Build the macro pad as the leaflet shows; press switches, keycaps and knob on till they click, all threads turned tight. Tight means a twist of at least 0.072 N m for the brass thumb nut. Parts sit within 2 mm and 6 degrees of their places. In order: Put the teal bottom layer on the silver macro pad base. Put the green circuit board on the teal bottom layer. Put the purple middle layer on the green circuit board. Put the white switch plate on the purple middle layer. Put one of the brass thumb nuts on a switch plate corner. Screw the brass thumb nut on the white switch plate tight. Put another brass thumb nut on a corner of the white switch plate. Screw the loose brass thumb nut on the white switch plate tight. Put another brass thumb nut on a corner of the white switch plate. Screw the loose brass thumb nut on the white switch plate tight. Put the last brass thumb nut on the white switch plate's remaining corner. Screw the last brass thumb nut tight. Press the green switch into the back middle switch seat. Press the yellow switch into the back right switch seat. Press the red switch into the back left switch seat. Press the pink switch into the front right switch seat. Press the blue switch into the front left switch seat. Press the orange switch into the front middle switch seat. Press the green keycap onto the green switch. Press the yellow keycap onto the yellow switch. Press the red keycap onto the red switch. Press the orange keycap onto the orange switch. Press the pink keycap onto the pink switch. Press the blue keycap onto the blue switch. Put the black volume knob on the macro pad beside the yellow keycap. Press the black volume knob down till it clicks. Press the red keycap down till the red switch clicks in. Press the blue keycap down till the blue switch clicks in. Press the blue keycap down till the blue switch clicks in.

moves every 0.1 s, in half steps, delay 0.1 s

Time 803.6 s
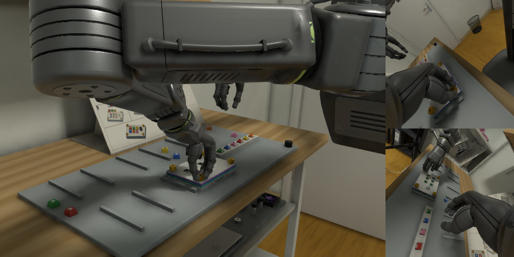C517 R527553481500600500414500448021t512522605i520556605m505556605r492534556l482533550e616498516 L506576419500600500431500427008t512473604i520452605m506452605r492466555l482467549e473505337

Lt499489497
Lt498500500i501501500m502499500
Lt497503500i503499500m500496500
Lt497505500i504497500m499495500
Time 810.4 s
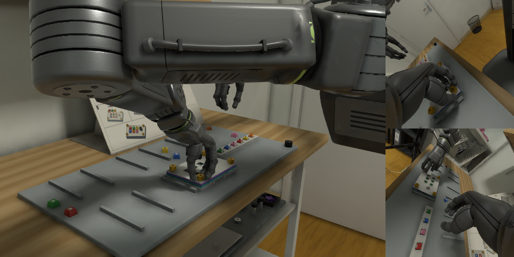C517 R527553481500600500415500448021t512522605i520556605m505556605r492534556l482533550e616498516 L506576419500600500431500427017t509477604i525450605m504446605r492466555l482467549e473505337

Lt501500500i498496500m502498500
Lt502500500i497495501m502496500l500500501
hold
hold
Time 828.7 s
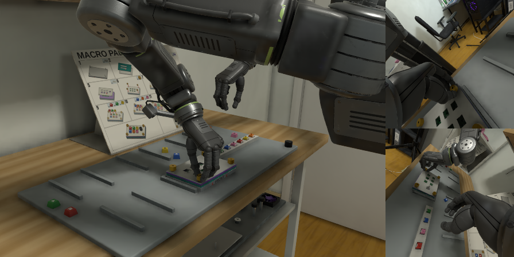C517 R527553481500600500414500448021t512522605i520556605m505556605r492534556l482533550e616497516 L506576420500600500432500573003t508469603i519450605m505457603r491464547l482465542e474494378

Lt509484494i498514495m500504498
Lt510489496i499510496
Li499509497
Lt508493498i499509497m499508496
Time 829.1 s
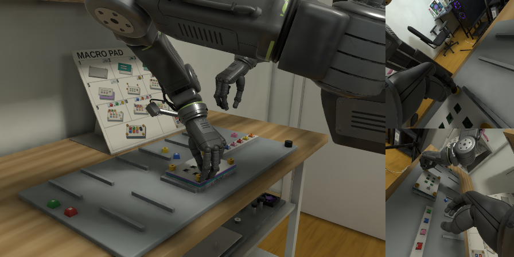C517 R527553481500600500415500448021t512522605i520556605m505556605r492534556l482533550e616497516 L507576419501600500441501581000t506458599i519454605m506454604r491464547l482465542e476491382

L500500498500500500500
Lt508493498m499510495
L498500498i499510496m499511495
Lt507493497
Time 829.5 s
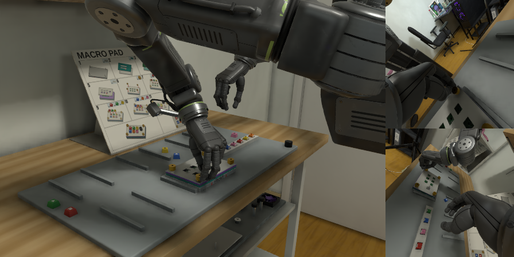C517 R527553481500600500415500448021t512522605i520556605m505556605r492534556l482533550e616497516 L507576418501600499441501581000t508457599i519455605m506452606r491464547l482465542e476491382

Lt507492497
Lt506494498i498507497m499510495l500500501
Lt505504502i499501499m499504497r500500501
Lt504516504i500493500m500495499r500502505l501502504
Lt504521504i500489500m500492499r500502507l501502505
Lt505524505i500489501m499493500l500501503
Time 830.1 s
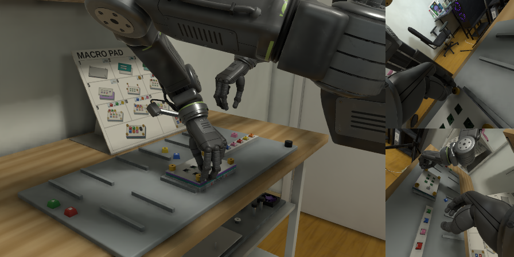C517 R527553481500600500414500448021t512522605i520556605m505556605r492534556l482533550e616497516 L507576418501600499441501581000t508458599i520452604m506449605r491465550l482466545e476491382

Lt506527506i500493501r500501504l500500502
Lt507528506i500498500r500500502l500500501
Lt508531506
Lt510533506l500500501
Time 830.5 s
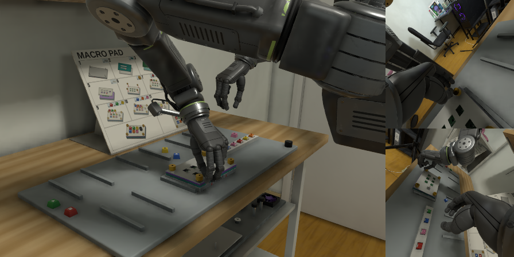C517 R527553481500600500415500448021t512522605i520556605m505556605r492534556l482533550e615497516 L508576418501600499442501581008t509464599i520444605m505444606r491466555l482467548e476491382

Lt511534505l500500501
L489504502t512535505
L494496501502498502500t504509501
L498478500t496488500l501500501
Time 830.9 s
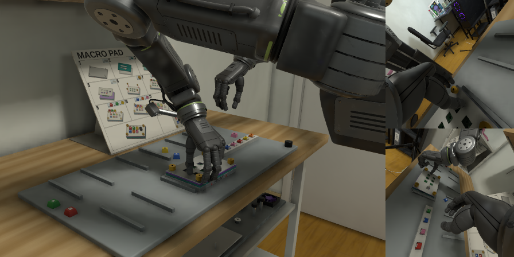C517 R526554481500600500414500448021t512522605i520556605m505556605r492534556l482533550e615497516 L506576419501600499441501581040t519497605i520444605m505443606r491466556l482467549e476491382

L500464498t493482500e504474493
R503498496500498500500 L500458498t495485499e509464498
L500460498e512462502
L500470500l500501500e510468502
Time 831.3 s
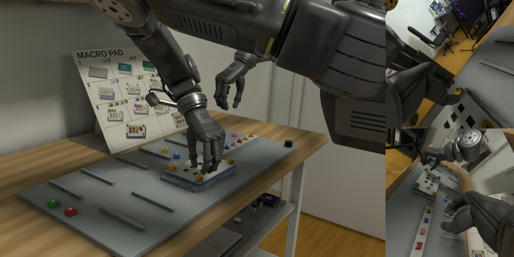C517 R527553481500600500415500448021t512522605i520556605m505556605r492534556l482533550e616497516 L506570419500600500441500581024t513480605i520444605m505443606r491466556l482467550e477487381

L500482498e506482501
hold
hold
hold
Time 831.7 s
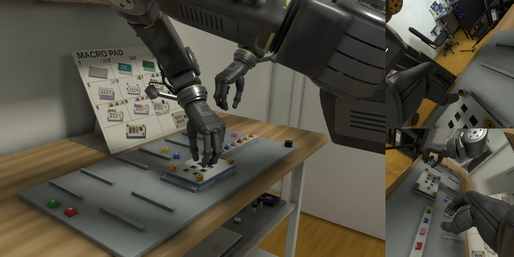C517 R527553481500600500415500447021t512522605i520556605m505556605r492534556l482533550e615497516 L506567419500600500441500581022t513478605i520444605m505443606r491466556l482468550e478483381

L500500498500486500500t500498500i500501501m500501500
L500502498500472500500t500496499i500501500m500502499
L500504498500450500500t501491498i500503499m500505498r500500498l500499499e489506471
L500506498500432500500t499500500i500501500m500501500r501500500l500500501
L500506498500420500500t500502500l500500501e477526439
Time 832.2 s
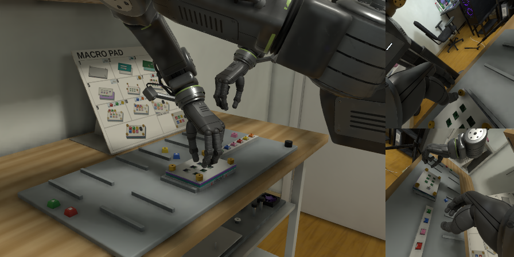C517 R527553481500600500415500447021t512522605i520556605m505556605r492534556l482533550e615497516 L506568419500600500430500572016t513474604i520445605m505446605r491466555l482467550e477483379

L500506498500414498500t499504501i500499501r500500501e471546419
L501506496500414498500e471560407
L501506496502412498500e477564398
L500506498502412500500
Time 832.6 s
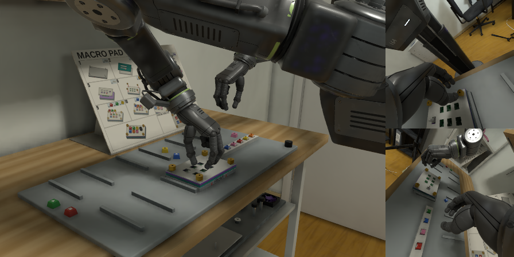C517 R527553481500600500415500447021t512522605i520556605m505556605r492534556l482533550e615497516 L506569419500600500405500530019t512476604i520445606m505445605r492466555l482467550e473489366

L500506498502412500500e495538411
L500506498500412500500
L500506498500412498500
L500506498502412498500e510514431
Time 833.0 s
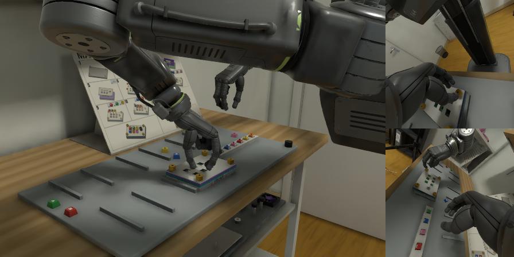C517 R527553481500600500415500447021t512522605i520556605m505556605r492534556l482533550e615497516 L506570419499600500402499478019t512476605i520445606m505445605r492466556l482467550e471496351

L502506498502414498500e511520433
L502506498502422498500e511522443
L502504498500434500500e509520455
L502502498500450500500
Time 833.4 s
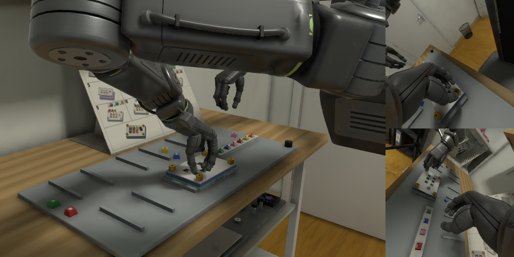C517 R527553481500600500415500447021t512522605i520556605m505556605r492534556l482533550e615497516 L506572419500600500425500433019t512476605i520445606m505445605r492466556l482467550e473498339

L502500498500466500500
L502500500500480500500e502510490
hold
hold
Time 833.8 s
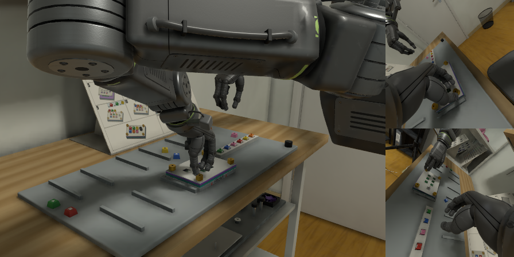C517 R527553481500600500415500447021t512522605i520556605m505556605r492534556l482533550e615497516 L506572419500600500444500417019t512476605i520445606m505445605r492466556l482467550e474500335

hold
hold
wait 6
L500508498
L498518498502500500500
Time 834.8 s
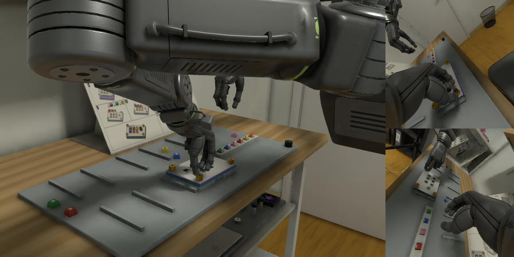C517 R527553481500600500415500447021t512522605i520556605m505556605r492534556l482533550e615497516 L506572419500600500445500417019t512476605i520445606m505445605r492466556l482467550e474501335

L498522498
L500520498
L502512498
L502506498
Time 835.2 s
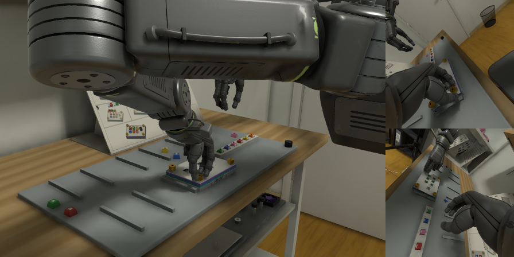C517 R526553481500600500415500447021t512522605i520556605m505556605r492534556l482533550e615497516 L505576419500600500445500417019t512476605i520445606m505445605r492466556l482467550e474502335

hold
hold
hold
L502498498500504500500t500494500i500506500m500505500
L502498498500506500500
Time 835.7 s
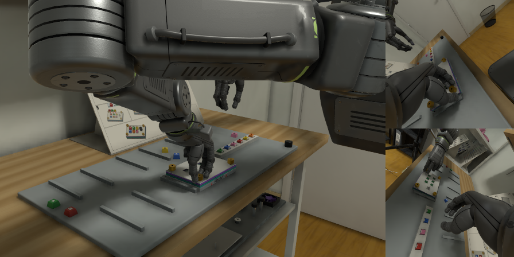C517 R527553481500600500415500447021t512522605i520556605m505556605r492534556l482533550e615497516 L505576419500600501445500417019t512476605i520445606m505445605r492466556l482467550e473503335

L502498500500508500500i500506500m500505500
L502500500500508500500t501500500i500507500m500506500
L502500500500510500500t501495499i500503499m500502499
L500500498500510500500t501486495i499506497m500505497r500500498l501500498
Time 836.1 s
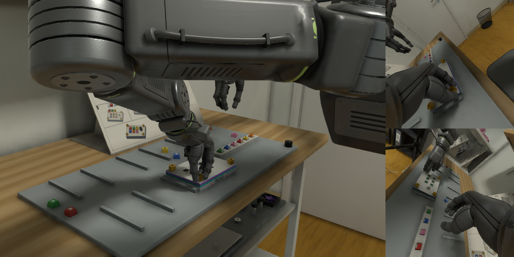C517 R527553481500600500415500447021t512522605i520556605m505556605r492534556l482533550e615497516 L506576419500600500441500419010t512474605i520452607m505451606r492466556l482467550e473503335

L500500498500508500500t502478491i498508495m500507495
L500498498500510500500t502477491i498509496m500508496r500500497
L502498500500516500500m500509496l501500498
L504498501500524500500i498510496r500500498
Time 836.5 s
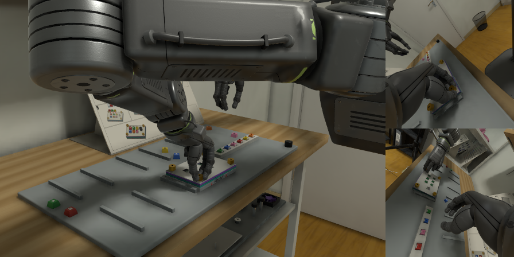C517 R526553481500600500415500447021t512522605i520556605m505556605r492534556l482533550e615497516 L505576419500600500436500423007t512471604i520452605m505451605r492466553l482467549e473503336

L502498500500534500500r500500498l501500498
L502498498500542500500r500500498l500500498e493502523
L502498498500548500500
L502498498500550500500r500500498l500500498
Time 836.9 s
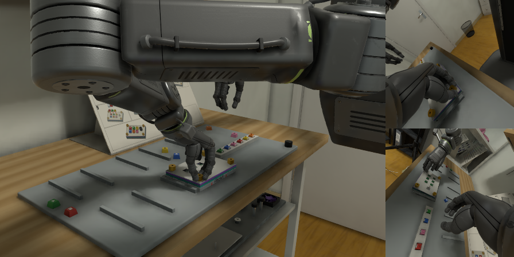C517 R526553481500600500415500447021t512522605i520556605m505556605r492534556l482533550e615497516 L505576419500600500422500438006t514471604i521452605m505452605r492466551l483467546e472504339

L502498498500550500500
L502498498500550500500
L503498496500550500500t497480492r500499498l500499499
L503498496500550502500
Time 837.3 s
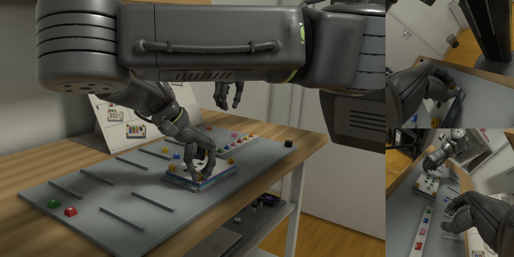C517 R526554481500600500415500447021t512522605i520556605m505556605r492534556l482533550e615497516 L505576419500600500407501463006t517470604i521451605m505453604r492466549l482467545e471506344

L503498496500550502500e493498544
L503498496500552500500t494481492i497512496m500506497r500499499l500499499
L503498496500552500500
L503498496500552500500t491482492m500504497
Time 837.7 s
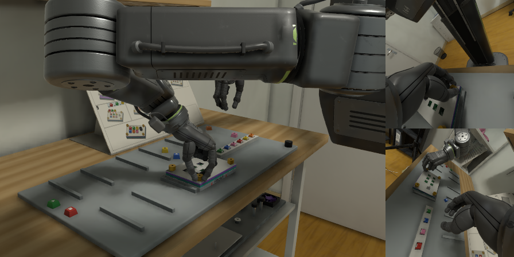C517 R527554481500600500415500447021t512522605i520556605m505556605r492534556l482533550e616497516 L505576419500600500400500492004t519469604i521451605m505454604r492465548l482466543e470506351

L503498496500550502500
Re496498499 L502498500500550502500t490482492i497508497m500507496r499499499l500499500e500488551
L502498500500550502500e503470560
Re498502500 L502498500500548502500t489482492e503460560
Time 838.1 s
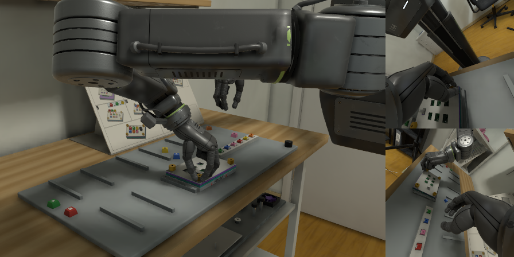C517 R526553481500600500415500447021t512522605i520556605m505556605r492534556l482533550e615497516 L505576419500600500403500522003t519468604i520453605m505452604r492464547l482465543e470507358

L502498500500534500500t487483492i499509496m500507497
hold
Lt496483492m499508496
hold
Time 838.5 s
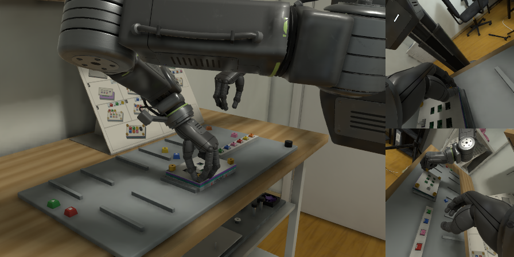C517 R526553480500600500415500447021t512522605i520556605m505556605r492534556l482533550e615497516 L505576418501600500408501540001t519467603i520456604m505451605r491464547l482465543e471502365

hold
hold
Rt500499500i500502500m500499500
Rt500492501i499510502m500493495
Rt500481501i497522501m499484481
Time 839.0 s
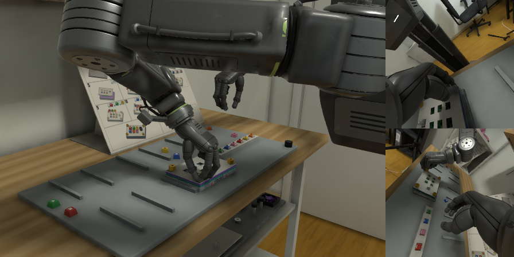C517 R526553481500600500415500447022t512522605i520557605m505556605r492534556l482533550e615497516 L505576418501600500409501541000t521464602i520457604m504452604r491464547l482465543e471502366

Rt500472499i495527499m500482468
Rt500474498i494523497m501488467
Rm501495478
Rm500500489
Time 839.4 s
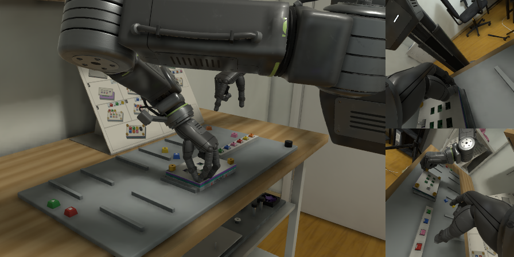C517 R526553481500600500415500447055t512494604i514587605m505537571r492534556l482533550e615497516 L505576418501600500409501541000t521464602i520457604m504452604r491464547l482465543e471502366

Rm500500494 Lt495488494i498504498
Lt494488494m500509496
L502498500500500500500i498505498
hold
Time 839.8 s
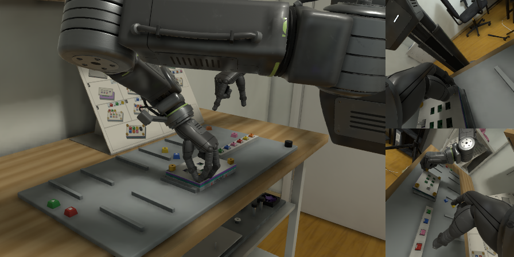C517 R526553481500600500415500447060t512490603i513587604m505537562r492534556l482533550e615497516 L505576418501600500409501541000t521464602i519456604m504452604r491464547l482465543e471502366

hold
Lt495487495
L502498498500500500500
hold
hold
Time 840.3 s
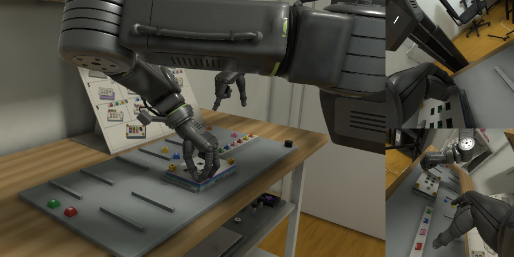C517 R526553481500600500415500447060t512490603i513587604m505536562r492534556l482533550e615497516 L505576418502600500409502542000t521464602i519456604m504452604r491464547l482465543e471502366

L502500500t495487494i499505498
Li499506497
L502498498500500500500
hold
Li499506498
hold
R503500496500504500500t501508501i500495501 Lt496489494i499504498
R499506494500514500500t501512497i500490496 Lt495497498i500498500m500502499r500501503l501501502
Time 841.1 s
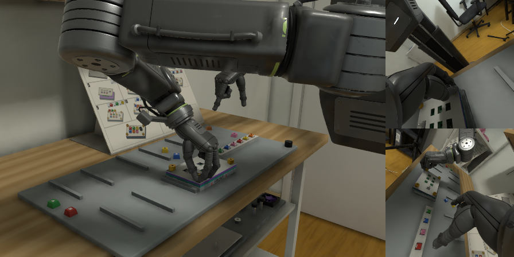C517 R526553481500600500415500447059t512490603i513587604m505536562r492534556l482533550e615497516 L505576418502600500409502542000t521464602i519456604m504453604r491464547l482465543e471502365

R498516489500530500500t500515491i500488491 Lt493509501i501490501m501495500l501503503
R495528483500548500500t500513487i500491489 Lt492514502i501487502m501491501r500502507l501502506
R492538478500562500500t500510489i500491488 L502494500502498502500t491514502m501491501r500501504
R490544476500572500500t501511494i501490494 L501482504501496504500t492511502m500495501l500500503
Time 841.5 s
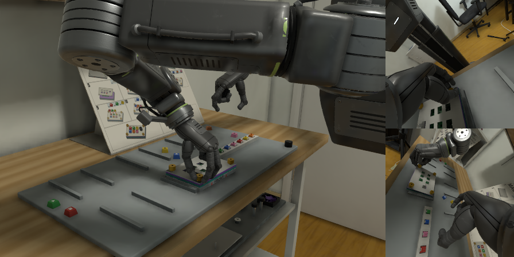C517 R526557479500600500406500465034t513507594i513573596m505536562r492534556l482533550e615497516 L505576418502600500409502542015t517474604i520446605m505447605r491466552l482467547e471502365

R489548473500578500500t501511498i501489497 L497470506501490504500t496505500r500500502e501472494
R487546473502582502500t501512499i501490499 L486458499500478502500t500499500l500500501e500470478
R485546473502584502500t501509500i501488500 L471456492500460500500i500501500e499472451
R485544473502584502500i500495500 L456458485500442500500t502497500r500500501e500480427
